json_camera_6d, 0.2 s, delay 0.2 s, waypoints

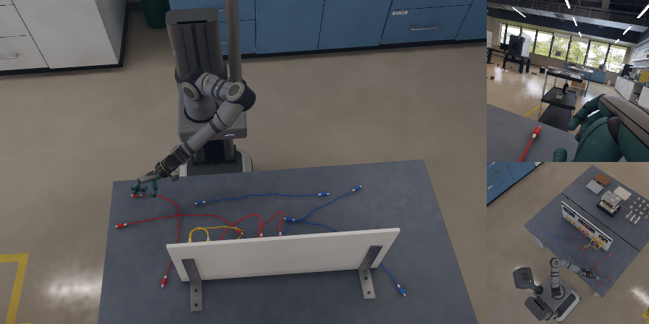R -378 133 1699, -23 92 33, -96 -16 -23, 16, tips 14 19 90, 14 59 92, 5 36 63. Base. Camera 1574, -3 -54 -84
{"arm": {"position": [-0.378, 0.133, 1.699], "rotation": [0.154, 0.367, -0.917, -0.960, -0.163, -0.227], "gripper": 0.016, "thumb": [0.014, 0.019, 0.090], "index": [0.014, 0.059, 0.092], "middle": [0.005, 0.036, 0.063]}, "base": [0.000, 0.000, 0.000]}

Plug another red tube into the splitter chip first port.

{"arm": {"position": [-0.379, 0.129, 1.722], "rotation": [-0.282, 0.157, -0.946, -0.886, -0.421, 0.194], "gripper": 0.016, "thumb": [0.015, 0.019, 0.090], "index": [0.014, 0.059, 0.092], "middle": [0.005, 0.036, 0.062]}, "base": [0.000, -0.001, 0.000]}
